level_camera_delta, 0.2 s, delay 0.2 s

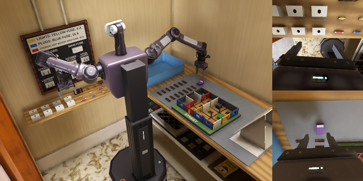R 495 1071 1794, 0 100 0, 60 0 -80, 62. L -644 1039 1549, 0 100 0, 88 0 48, 110. Base. Camera 1189, -4 56 83, 100 8 0

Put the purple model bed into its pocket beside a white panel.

R503504496500501500500 L502499499500500500500
